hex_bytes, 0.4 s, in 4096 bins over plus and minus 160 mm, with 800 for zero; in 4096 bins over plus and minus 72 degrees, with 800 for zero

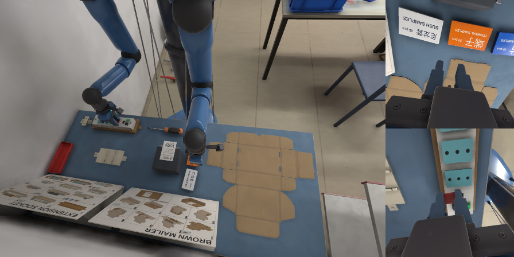R -490 835 474, 0 100 -1, 7 1 100, 19. L -54 809 248, 0 100 0, 17 0 99, 24. Base. Camera 921, -9 89 44, 99 10 0

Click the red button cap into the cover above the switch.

7368B88317FF80387DFFF800800800800800800BF7800800800
